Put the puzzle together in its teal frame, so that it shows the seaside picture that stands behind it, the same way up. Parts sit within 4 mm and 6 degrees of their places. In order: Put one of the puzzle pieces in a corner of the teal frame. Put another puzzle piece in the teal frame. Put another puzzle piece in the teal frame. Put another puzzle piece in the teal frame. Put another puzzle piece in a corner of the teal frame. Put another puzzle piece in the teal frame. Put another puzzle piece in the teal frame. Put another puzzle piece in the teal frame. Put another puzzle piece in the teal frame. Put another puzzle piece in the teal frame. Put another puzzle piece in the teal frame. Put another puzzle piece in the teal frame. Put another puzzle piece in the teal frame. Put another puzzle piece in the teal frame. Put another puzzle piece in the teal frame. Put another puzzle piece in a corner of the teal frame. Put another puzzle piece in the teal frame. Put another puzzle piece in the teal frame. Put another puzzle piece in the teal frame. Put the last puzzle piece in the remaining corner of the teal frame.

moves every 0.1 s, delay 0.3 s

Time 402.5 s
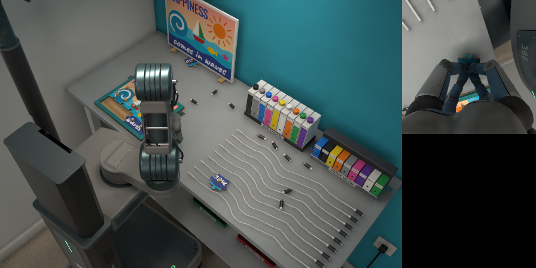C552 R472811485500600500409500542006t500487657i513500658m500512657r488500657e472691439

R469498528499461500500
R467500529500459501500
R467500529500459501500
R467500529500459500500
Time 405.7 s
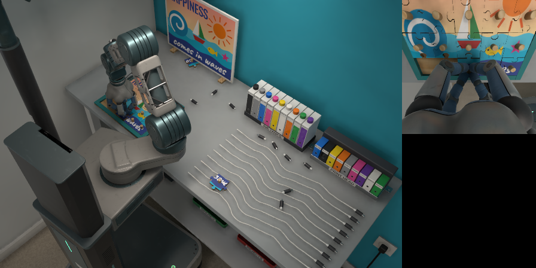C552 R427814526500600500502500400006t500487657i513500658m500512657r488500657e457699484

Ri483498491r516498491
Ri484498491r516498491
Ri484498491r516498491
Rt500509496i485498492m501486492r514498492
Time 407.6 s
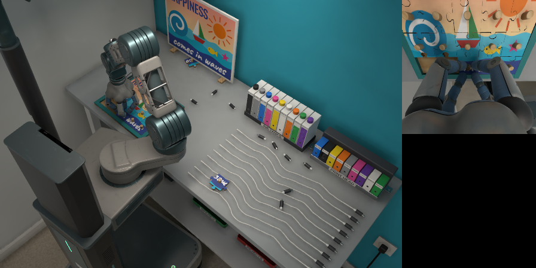C552 R427811526500600500501500400022t500480657i521500658m500520658r480500658e458698483

R545496463500522500500
R551499463499524500500
R555500467499525500500
R559500470499525499500
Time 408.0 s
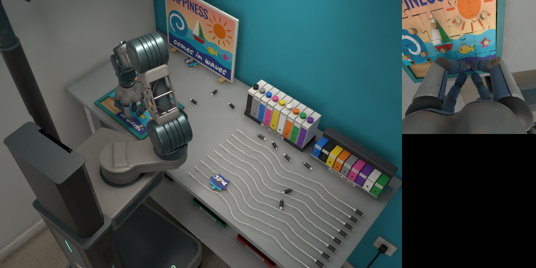C552 R439807515500600500480500402022t500479658i521500658m500520658r479500658e465694471

R563500470500525499500e511498459
R563500464500525499500e504500456
R560500455499525500500e499500455
R554500449499524500500e494500456
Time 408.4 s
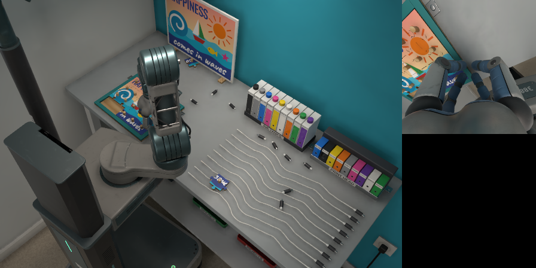C552 R463807501500600500447500415022t500479657i521500658m500521658r479500658e474691453

R547500445500525499500e488500457
R541500444500525499500e486500462
R539500446499525499500e487500470
R542500451499525500500
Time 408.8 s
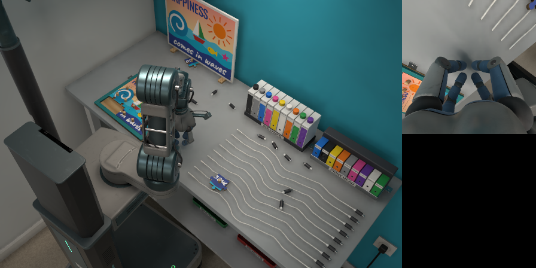C552 R487807482499600500420499440022t500479658i521500658m500521658r479500658e474691435

R546500455499524500500
R544500461499521499500
R538500468500518499500
R527503478500513499500
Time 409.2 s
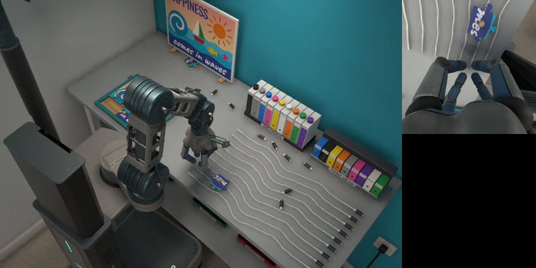C552 R504807459499600500404499472022t500479658i521500658m500521658r479500658e470691422

R518506487499509499500
R509506494
R503503498
hold
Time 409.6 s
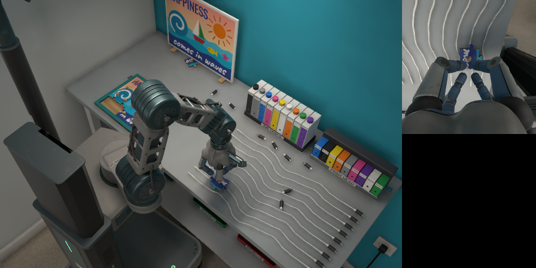C552 R518808447499600501400499495022t500479658i521500658m500521658r479500658e474692419

R500500500500500500500
hold
hold
R500507500
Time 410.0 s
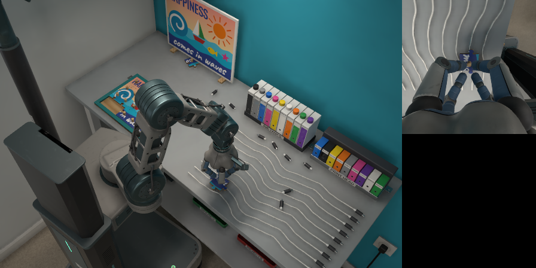C552 R519809446500600500400500498022t500479658i521500658m500521658r479500658e476692420

R500514500t500501499i498500499m500498499r502500499
R500517500t500501500i499500500m500499500r501500500
R499515500
R499511500t500503499i495500498m500495498r505500498
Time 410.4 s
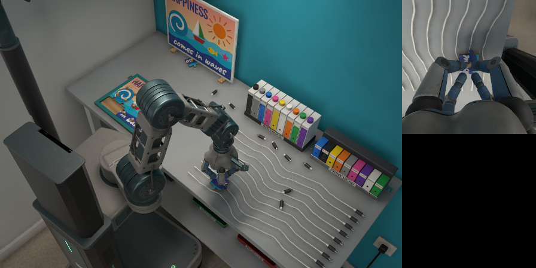C552 R519811446500600500400500498022t500480657i521500657m500520658r480500658e477693420

R500506501t500504500i496500500m500496500r504500500
R500503500t500504500i496500500m500496500r504500500
R500501500t500503501i497500501m500497501r503500501
Rt500504500i496500500m500496500r504500500
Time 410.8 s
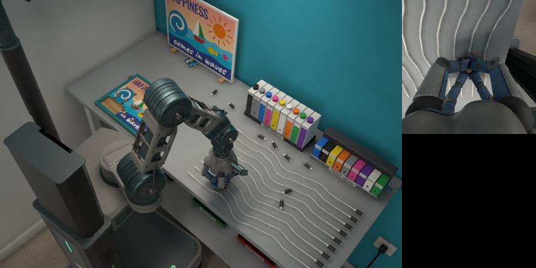C552 R519817446500600500400500498017t500482657i518500657m500518657r482500657e481694423

Rt500505500i496500500m500495500r504500500
Rt500501500i501500500m500499500r505500500
Rt500502499i496500498m500496498r504500498
Rt500506496i490500494m500490494r509500494
Rt500510494i484500491m500485491r513500491
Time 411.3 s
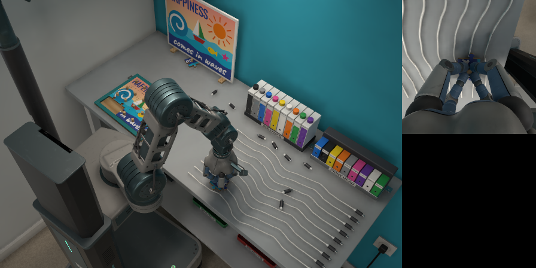C552 R519817446500600500400500498009t500486658i515500658m500514658r486500658e481695423

Rt500507496i489500494m500490494r509500494
Ri490500495m500490495r509500495
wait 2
R500493500
R499487501500501500500i489500495m500489495r510500495
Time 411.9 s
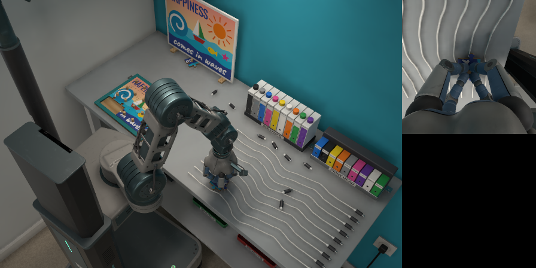C552 R519817446500600500400500498007t500487657i514500657m500513657r488500656e481695423

R496481504500504500500i488500494m500489494
R491478508500508500500t500507497m500488494r511500495
R483481515500515500500
R474486522500523500500t500508496i486500493m500486493r513500493
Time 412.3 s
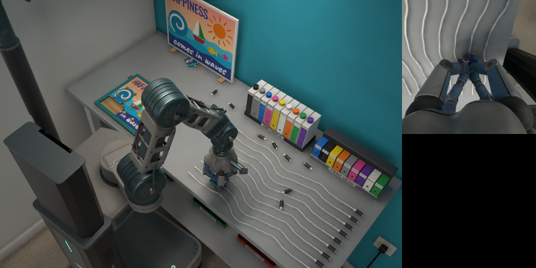C552 R519813446500600500400500499007t500487657i514500657m500513657r488500657e479694422

R464493530500531501500t500509495m500486492e484498501
R459498536500536501500i486500492e488500505
R457500540500539500500e494501511
R461500544500540500500e498501516
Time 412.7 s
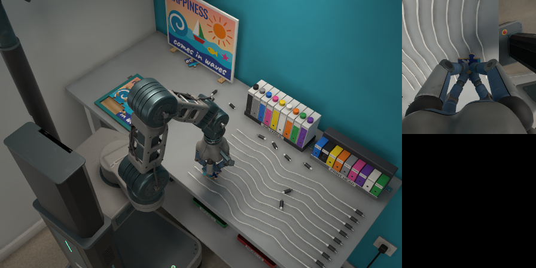C552 R511806454501600500403501525007t500487657i514500657m500513657r488500657e472691420

R464500547501541501500
R465500550501541501500
R462501551501541501500e508503533
R457501550501541501500e510501536
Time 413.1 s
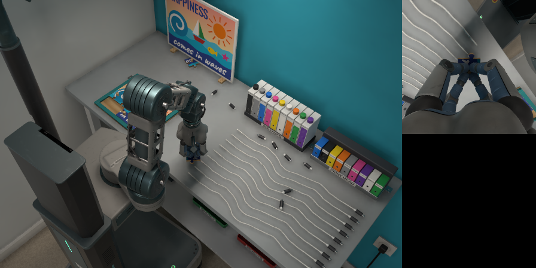C552 R494806471501600499431501573007t500487657i513500657m500513657r488500657e468691424

R451500544501541501500e507501537
R446500539500542501500e503500537
R443500531500542500500e499500536
R444500526500541500500e495500536
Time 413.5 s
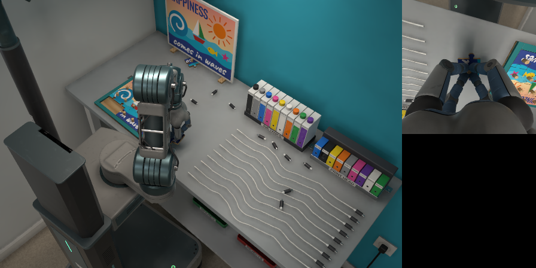C552 R477806492500600500483500599007t500487657i513500657m500513657r488500657e471692437

R447499526501541501500e492501537
R451500530501541501500e488503540
R453500535501541501500e483507541
R453500538500541501500e478512539
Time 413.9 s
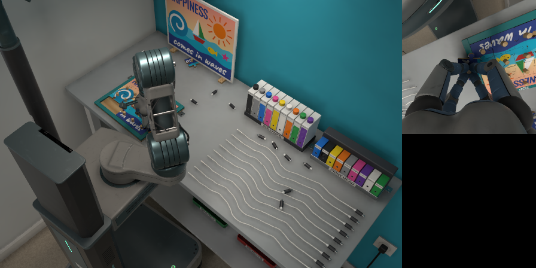C552 R454806505501600499541500591007t500487657i513500657m500513657r488500657e471692453

R454499539500540501500
R456500537501539500500
R462500533501534500500
R469501527501528500500
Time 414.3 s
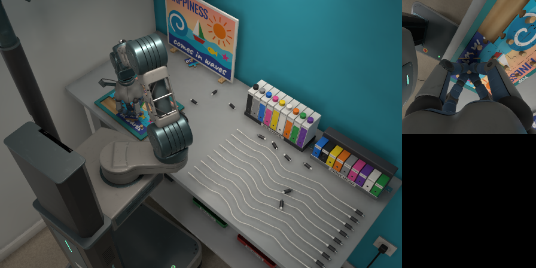C552 R434806521500600499585500553006t500487657i513500657m500513657r488500657e464695470

R479503518501520501500
R487506511501512501500
R494508505501506501500
R498510502500502500500
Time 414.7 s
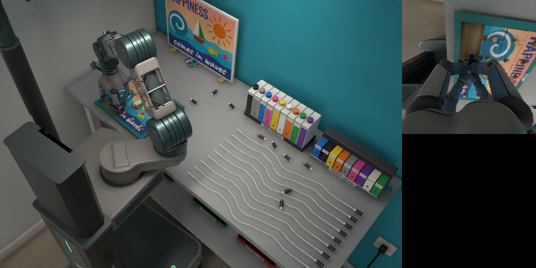C552 R419806534501600499600500510006t500487657i513500657m500513657r488500657e455701484

R500508500
R501506500
R501504500
hold
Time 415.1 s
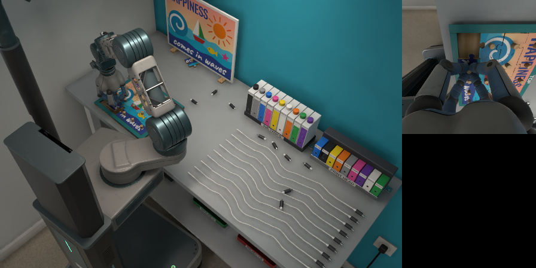C552 R417810536500600499600500502006t500487657i513500657m500513657r488500657e452704488

R500501500
hold
hold
hold
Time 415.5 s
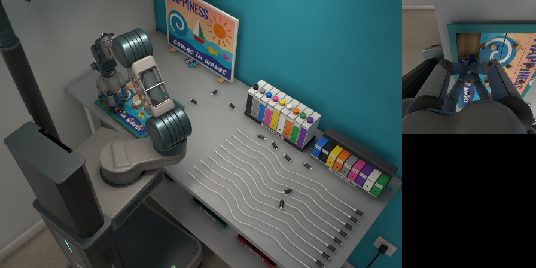C552 R417812536500600500600500502006t500487657i513500657m500513657r488500657e452705489

R500501499
R500503499
R500505499
R500505499
R500506499
R500506500
R500505500
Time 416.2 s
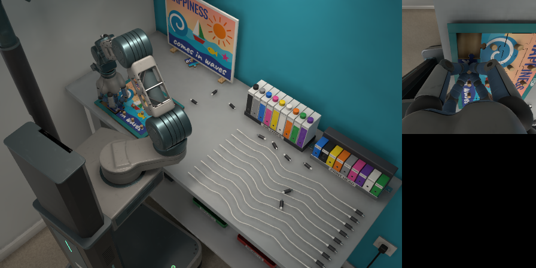C552 R417813535500600500600500502006t500487657i513500657m500513657r488500657e452705489

R500503500i486500493m501485492r514500492
hold
hold
Rt500508496i487500493m501486492r513500493
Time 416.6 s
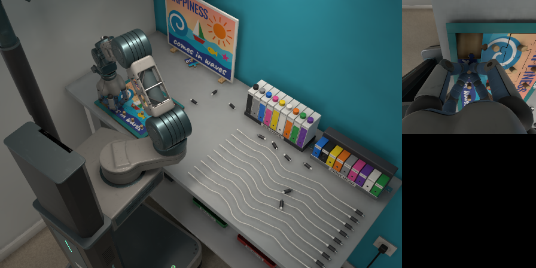C552 R417815535500600500600500502006t500487657i513500657m500513657r488500657e451706490

Rt500504498i494500497m501493497r506500497
Rt500499500i501500500m500501500r499500500
Rt500498500i502500500m500502500r498500500
Rt500497500i503500500m500503500r497500500
hold
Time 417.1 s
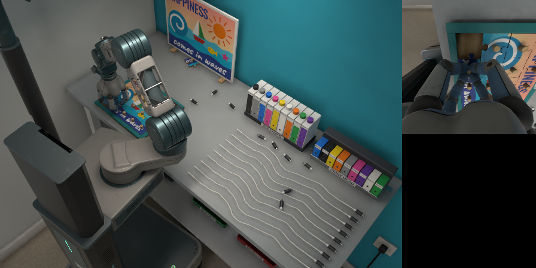C552 R417815535500600500600500502007t500487657i514500657m500513657r488500657e451706490

Rt500499500i501500500m500501500r499500500
R500496500t500497500i503500500m500504500r496500500
R500491500t500499500i501500500m500502500r498500500
R503487502t500487500i513500500m500514500r486500500
R508486506t500477500i524500500m500524500r475500500
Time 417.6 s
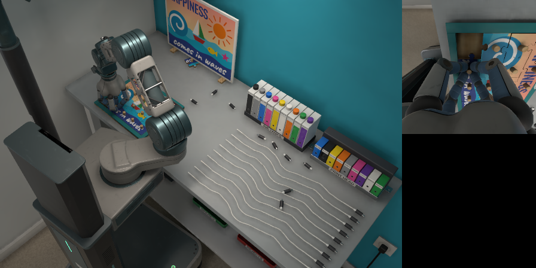C552 R417815535500600500600500502013t500484657i517500657m500516657r484500657e451706490

R516485513t500468500i534500500m500534500r465500500
R525487520t500466501i539500500m500539500r461500500
R535491528t500461500i540500500m500540500r460500500
R544496535500501500500t500468500i535500500m500535500r465500500
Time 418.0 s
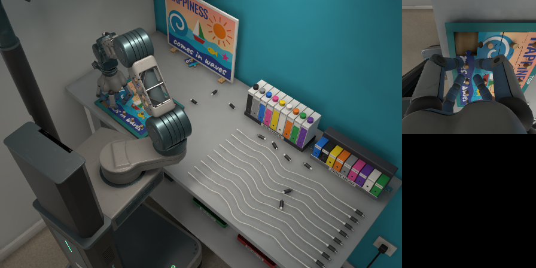C552 R419810537500600500600500502047t500466657i532500657m500532658r468500657e453704488

R550499539t500477499i523500499m500523499
R553500541r488500499e520513518
R553500542501501500500
R553501541
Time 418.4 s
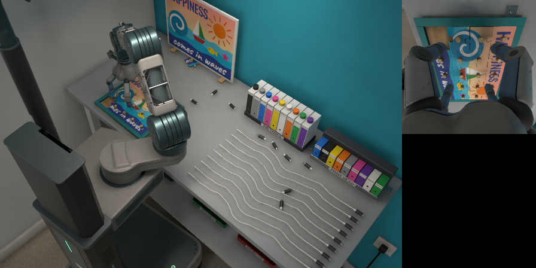C552 R435807549500600500600500501135t500422658i577500658m500577658r423500658e459704492

R552501541501501499500m500501500
R552500542501502499500
R552500541
R552500540
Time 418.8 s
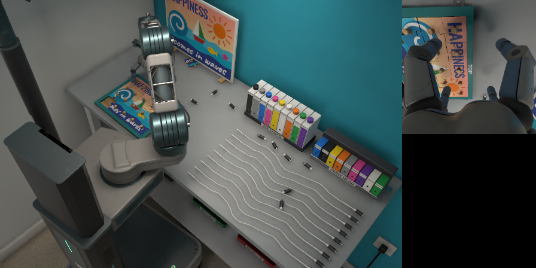C552 R458807566499600500600501500149t500416658i584500657m500584657r416500658e468710501

R546500536500501500500e518524528
R538500531
R528503522
R517506515
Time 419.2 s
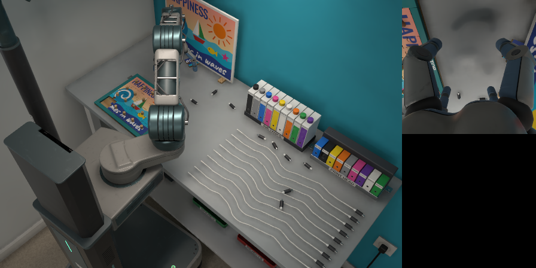C552 R480807583500600500600500499150t500416657i584500657m500584657r416500657e476717513

R509506507
R503503503
hold
hold
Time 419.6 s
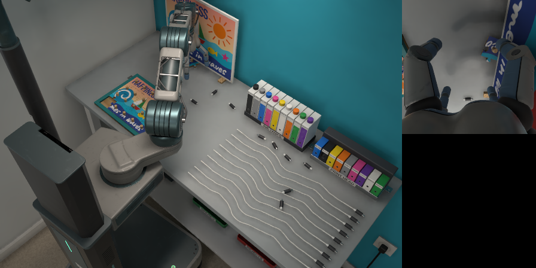C552 R490808591499600499600501498150t500416657i584500657m500585657r416500657e482725522

hold
R500507500
R500514500
R500517500
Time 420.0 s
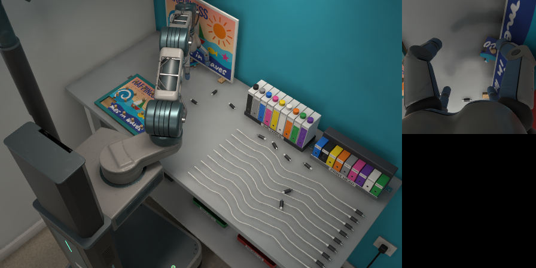C552 R491809592500600500600500498150t500416657i584500657m500584657r416500657e482726522

R500515500
R500511500
R500507500
R501504499
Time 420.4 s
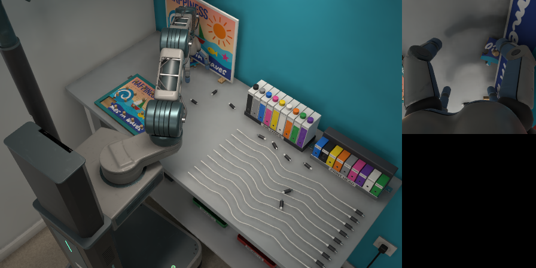C552 R491814592500600500600500498150t500416657i584500657m500584657r416500657e482727523

R502503497
R502502497
R501502498
R500501497
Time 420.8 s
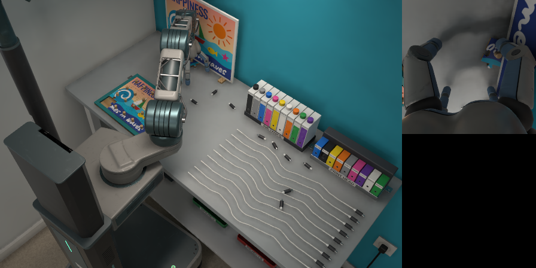C552 R491817591500600500600500498150t500416657i584500657m500584657r416500657e482729524

R501501495
R501500493
R501500491500501500500
R501500491i499500501
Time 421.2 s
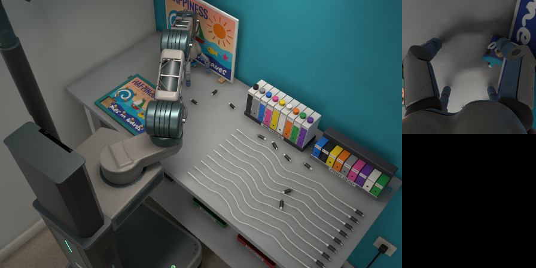C552 R491818590500600500600500498150t500416657i585500657m500584657r416500657e482728523

R501500491
R501501492
R500500493
R500498496
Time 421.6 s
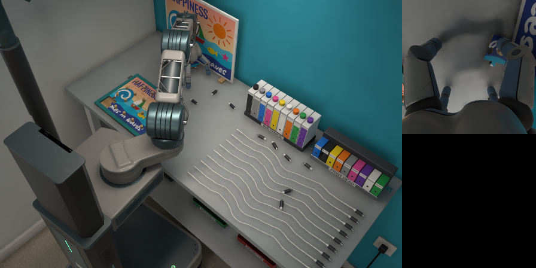C552 R492818587500600500600500497150t500416657i585500657m500584657r416500657e483726520

R500497499i497500501
R500497500i498500500
Ri499500500
Ri501500500
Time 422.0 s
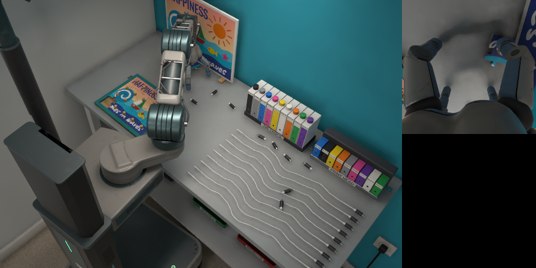C552 R492817584500600500600500497150t500416657i585500658m500584657r416500657e483725518

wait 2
R500500505
R501500509
R505501510
R509500506
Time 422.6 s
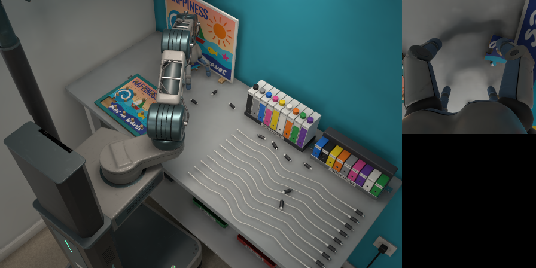C552 R492817584500600500600500497150t500416657i585500658m500584657r416500657e483724518

R507499503
R503500500
R502500499
R503500497t500506500i495500499m500494500r506500500
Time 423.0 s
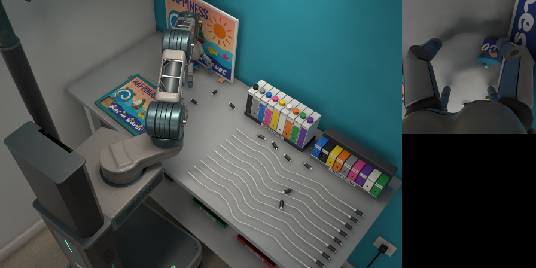C552 R494817588500600500600500497150t500416657i585500658m500584657r416500657e484727521

Rt500512500i489500499m500488500r512500500
R501500499t500512500m500488500r512500500
Rt500511500i488500500m500488500r511500500
Rt500512500i488500500m500488500r512500500
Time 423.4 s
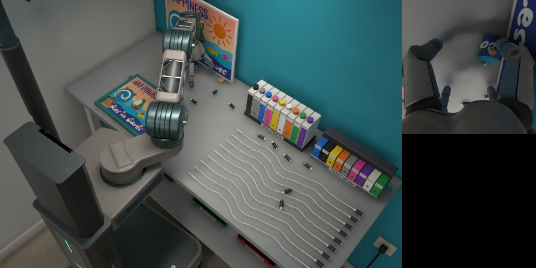C552 R495817587500600500600500497144t500419658i582500658m500582658r418500658e484726520

Rt500512500i487500500m500488500r512500500
Rt500512500i488500500m500488500r512500500
Rt500512500i488500500m500488500r512500500
Rt500512500i488500500m500488500r512500500
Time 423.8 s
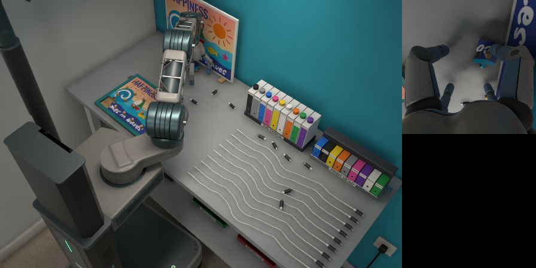C552 R495817587500600500600500497113t500435658i568500657m500567658r433500658e484726520

Rt500512500i488500500m500488500r512500500
Rt500512500i488500500m500488500r512500500
Rt500512500i488500500m500488500r512500500
Rt500513500i488500500m500488500r512500500
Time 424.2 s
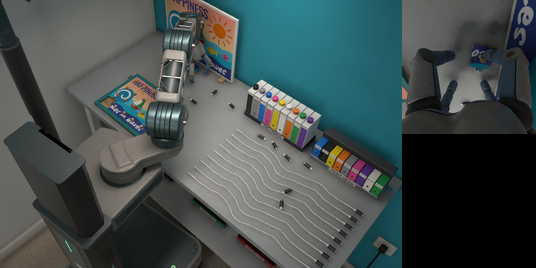C552 R495817587500600500600500497085t500449658i554500657m500553658r447500658e484726520

Rt500513500i488500500m500487500r513500500
Rt500513500i488500500m500487500r513500500
Rt500513500i488500500m500487500r513500500
Rt500506500i488500500m500487500r513500500
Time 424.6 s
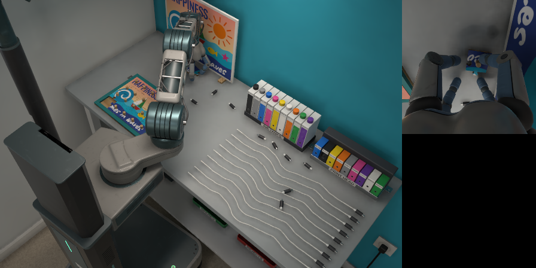C552 R495817587500600500600500497056t500465658i540500658m500539658r460500658e484726520

Rt500505500i489500500m500494500r506500500
Ri494500500m500494500r506500500
Rt500502499i499500499m500498499r502500499
Ri496500499m500497499r504500499
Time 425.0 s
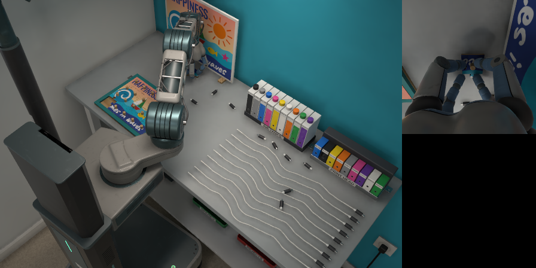C552 R495817587500600500600500497028t500478658i527500658m500524658r475500658e484726520

Rm500499500
Rt500504500i495500500m500495500r505500500
Ri495500500r505500500
Ri495500500m500495500r505500500
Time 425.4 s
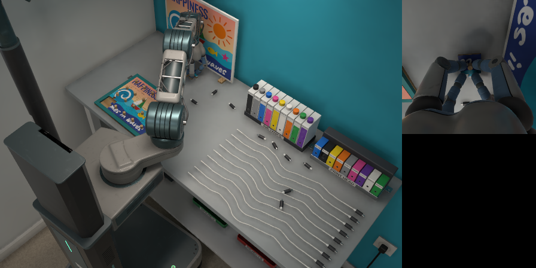C552 R495817587500600500600500497022t500480657i523500657m500521657r478500657e484726520

Rt500504500i495500500m500495500r505500500
Rt500504500i495500500m500495500r505500500
Rt500504500i495500500m500495500r505500500
Rt500499500i497500500m500499500r505500500
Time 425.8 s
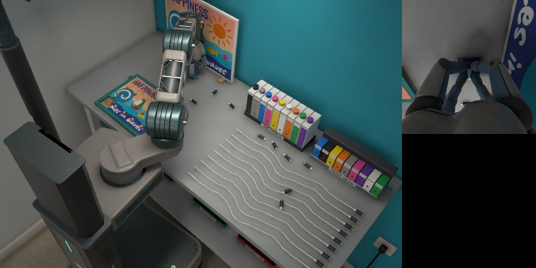C552 R495817587500600500600500497014t500484657i517500657m500516657r484500657e484726520

Rt500503498i495500497m500495497r504500497
Rt500507496i490500494m500489494r509500494
Rt500510495i485500491m500484491r514500491
hold
